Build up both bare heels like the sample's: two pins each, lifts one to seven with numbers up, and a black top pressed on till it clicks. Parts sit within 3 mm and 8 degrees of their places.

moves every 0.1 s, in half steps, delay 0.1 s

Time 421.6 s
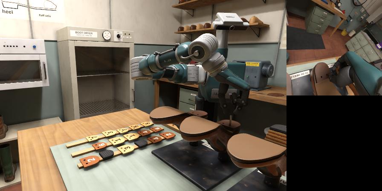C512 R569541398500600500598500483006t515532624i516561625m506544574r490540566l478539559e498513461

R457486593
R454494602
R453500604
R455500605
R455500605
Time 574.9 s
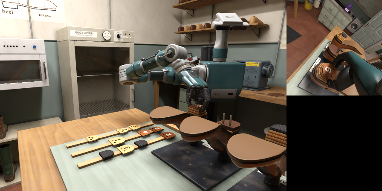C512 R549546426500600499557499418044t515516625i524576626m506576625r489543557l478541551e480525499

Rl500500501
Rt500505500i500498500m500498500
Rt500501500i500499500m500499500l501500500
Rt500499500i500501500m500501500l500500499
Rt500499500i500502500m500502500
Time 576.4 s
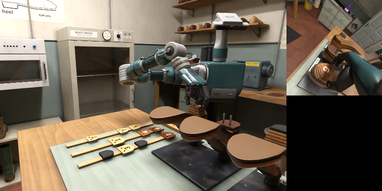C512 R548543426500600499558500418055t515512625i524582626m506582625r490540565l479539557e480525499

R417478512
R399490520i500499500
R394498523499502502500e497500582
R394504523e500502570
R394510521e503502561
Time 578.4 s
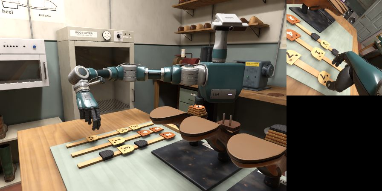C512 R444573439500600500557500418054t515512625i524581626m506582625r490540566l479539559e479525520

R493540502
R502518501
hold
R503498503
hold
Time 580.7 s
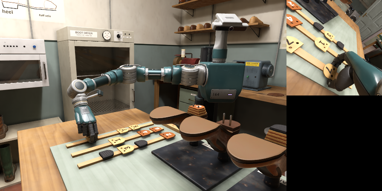C512 R442586439500600500557500418042t515518624i524575625m506575625r490540565l479539558e479526517

Rt501513498r500500497l501501498
Ri500492499l500500498
R502484501r500500497l500500498
R504466501m499494499l500500498
R515448501t501512498i499493499r500501497l500501498
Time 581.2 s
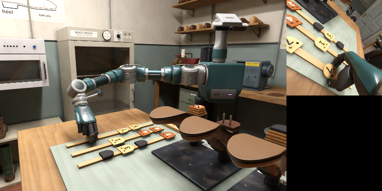C512 R442585439500600500557500418041t515518624i524574625m507575625r490540561l479540554e479526517

R530436500t500511498i499494499m500495499r500501497l500501498
R556432497t500509498
R581438496t500509499i499495500m500496500r500501498l500501499e503498539
R596442493m500496499
R599444492t501511499i499494499m499495499r500501499
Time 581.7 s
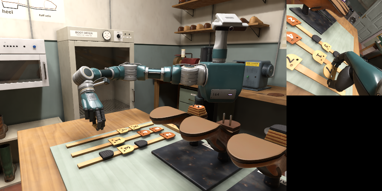C512 R453570438499600500557500418042t514518624i524574625m507575625r490541557l478541551e480524525

R598444494501502498500t501510499i500495499m500496499r499502499
R598444494t501508499i500496499m500497499
R598444494t501507499r500500501
R599444492t501506499i500497499l501500501
R599446492t501507499r500499502l501499502
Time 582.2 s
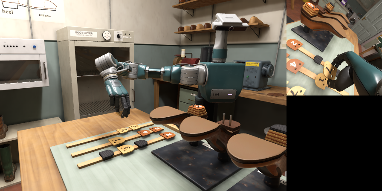C512 R479556436499600500556501417042t515517624i524574625m507575625r490543556l478542551e481523531

R601448492t501509499i500496500
R603452491t501512498i499494499m500495499l500500501
R606458486t501514498i499493499m499494499r500501499l500501499
R607470482t501513498r500501498
R609478481t501511498i500494499m500495499
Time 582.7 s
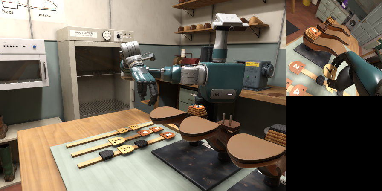C512 R505543433499600500556501417042t515518624i524574625m506575625r490542558l478541553e480523526

R605488481t501510499m500496499l500500499
R594494482i500495500
R576498485t500509499
R557500489t500508499i499496499m500497499
R534498495t500506499i499497499m500498499
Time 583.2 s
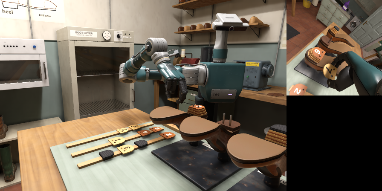C512 R530540427499600500556501417042t515518624i524574626m506575625r490543556l478542551e479524510

Rt500505499r500500501l501499501
R503498503t501506500r500499502l501499502
Rt501510499i500495500m500496500
R504500501t501515498i499493499m500494499
R515500501r500501499l500501499
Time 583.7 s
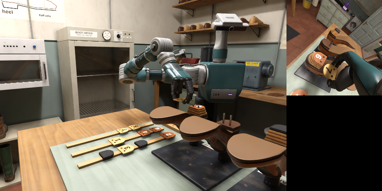C512 R534540427499600500556500417042t515517625i524575625m506575625r490542558l479541553e479525507

R530502500t501510498i499494499m500495499r500501498
R547504500t501508499i500496499m500496499
R558504500t500506499m500497499
R555504501t500505499i500497499m500498499r500500501l501500501e505498474
R545506500t500506499i500497500r500499502l501499501
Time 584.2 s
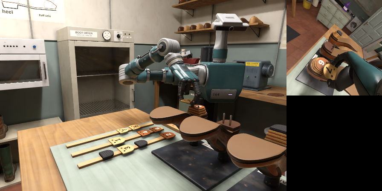C512 R543541426499600500556501417042t515517624i524574625m507575625r490543557l478542552e480525501

R532506501t501509499i500496500m500497499
R520506503t501513498i499494499m499494499r499500500
R509506503t501515498i499493499r500501498l500501499
R504508501t501513498r500501498
R502510501t501512498i500494499m500495499l500501499
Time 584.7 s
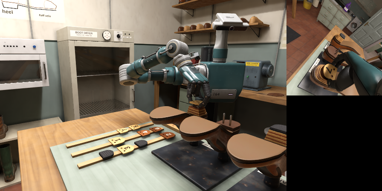C512 R550543426499600500556500417042t515518624i524574625m506575625r490542558l479541552e480525497

R502510501t501510499i500495499
R503506503t501508499m500496499
R503502503i499496499
Rt500507499m500497499
hold
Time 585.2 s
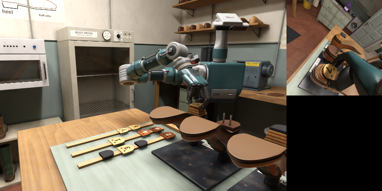C512 R550545426499600500556500417042t515518624i524574625m506575625r490543557l478542551e480525498

Rt500509499i500495500m500496499
R501502503t501511499
R501504503498498499500t501511498m500495499
R501504503t501509499m500496499r500501499l500500499
Rt500504500i500498500m500498500r500500501l500500501
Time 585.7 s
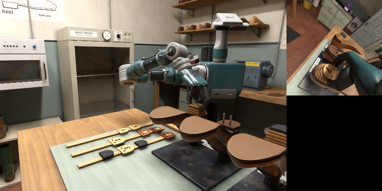C512 R550545426500600500556500417042t515518624i524574626m506575625r490543557l478542551e480525498

Rt500503500r500499502l501499502
Rr500498503l501499503
Rm500499499r500499502
Rt500502500i500499500m500499500r500501500l499500500
Rt500499500i500501500m500501500r500501498l500500499
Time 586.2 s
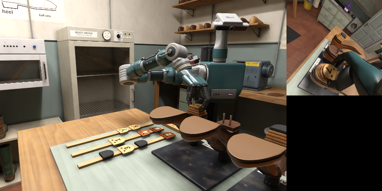C512 R550545426500600499557499418043t515517625i524575626m506575625r490541559l479541554e480525499

hold
Rt500498500i500502500m500502500l500501499
Rt500497500i500503500m500503500
Rt500496500i500504500m500504500
Ri500505500r500500501l500499501
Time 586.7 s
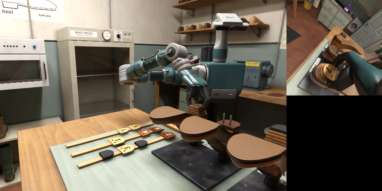C512 R549546426500600499557500418048t514515625i524577626m506578625r490542557l478542552e480525499

Rt500499500i500503500r500499504l501498503
Ri500501500l500500503
Rt501501500r500500504l501499504
R496486499r499500503l501499504
R486470497i499499500
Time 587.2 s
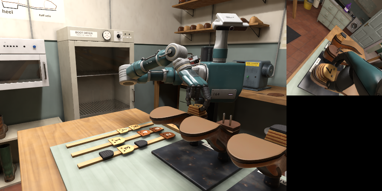C512 R549546426500600499557500418053t515512625i524581626m506580625r490542561l478541556e480525499

R464466504r500500502l500499502
R439476516r500500502
R417486529l500500501
R408498536r500499501
R407508534e499498589
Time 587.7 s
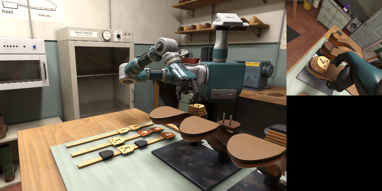C512 R537540429500600499557499418053t515513625i523581626m506581625r490541565l478539559e479524508

R405518527r500499501
R409534515
R415550505
R426566492
R437576481
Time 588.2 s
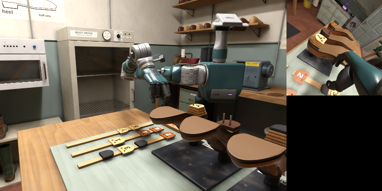C512 R512547434501600499557499418053t515513625i523580626m506581625r490540566l478539559e480523528

R448582474
R453584472
R465582479
R477578487
R489564494
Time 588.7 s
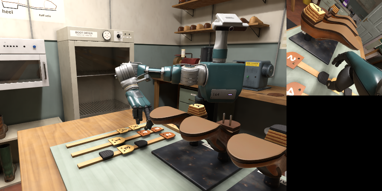C512 R498568428501600500557499418053t515513625i523580626m506581625r490540566l478539559e480523528

R496548499
R502526501
R502508501
hold
hold
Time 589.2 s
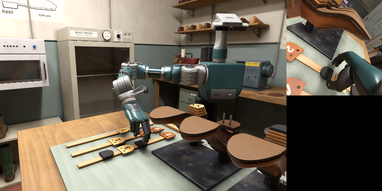C512 R496579427500600499557499418053t515513625i523580626m506581625r490540566l478539559e480523526

R502516501
R502534501
R502534501
R501522503
hold
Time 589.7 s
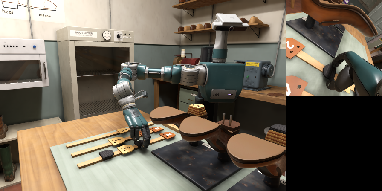C512 R496585427500600500557499418053t515513625i523580626m506581625r490540566l478539559e480523526

hold
R504498501
hold
Rt500503500i500497500m500497500
R502498501t500505500i500495500m500495500
Ri500494500m500495500
Rt500505500m500495500
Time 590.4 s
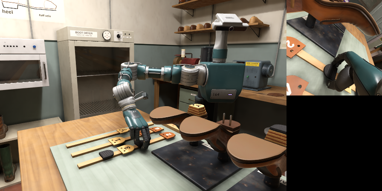C512 R496586427500600499557499418048t515515625i523578626m506578625r490540566l478539559e480523526

Rt500503499i500497499m500498499
Rt500508499i500495499m500497499r500500498l501500499
Rt501513497i500493498m500495498r500500497l501500497
Rt501514498i500493499m500494499
Rt501514498i499492499m500493499r500500497l501500497
